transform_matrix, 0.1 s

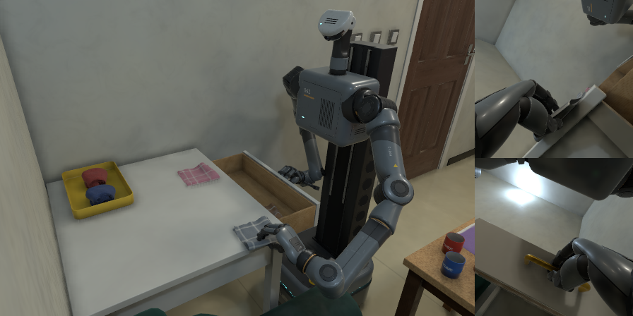R 211 -78 695, 94 27 -18, 19 -1 98, 0, tips 17 45 121, 24 54 124, 6 47 123, -13 48 120. L 551 282 795, 27 -81 -53, 1 55 -84, 9, tips 17 -33 124, 25 -61 124, 6 -57 125, -13 -57 121. Base. Camera 1042 924 1477, -46 -76 -46, -86 51 0
right matrix: -0.267 0.191 0.945 0.211 0.962 -0.008 0.273 -0.078 0.060 0.982 -0.182 0.695; gripper: 0.000; thumb: 0.017 0.045 0.121; index: 0.024 0.054 0.124; middle: 0.006 0.047 0.123; ring: -0.013 0.048 0.120
left matrix: -0.963 0.007 0.268 0.551 -0.221 0.547 -0.807 0.282 -0.152 -0.837 -0.525 0.795; gripper: 0.009; thumb: 0.017 -0.033 0.124; index: 0.025 -0.061 0.124; middle: 0.006 -0.057 0.125; ring: -0.013 -0.057 0.121
base: 0.000 0.000 0.000

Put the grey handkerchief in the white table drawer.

right matrix: -0.267 0.189 0.945 0.210 0.962 -0.008 0.274 -0.078 0.060 0.982 -0.180 0.697; thumb: 0.021 0.070 0.108; index: 0.023 0.038 0.116; middle: 0.006 0.041 0.120; ring: -0.013 0.046 0.119
left matrix: -0.963 0.007 0.269 0.550 -0.222 0.546 -0.808 0.283 -0.152 -0.837 -0.525 0.796; gripper: 0.001; thumb: 0.017 -0.038 0.124; index: 0.025 -0.057 0.124; middle: 0.006 -0.052 0.125; ring: -0.013 -0.052 0.121
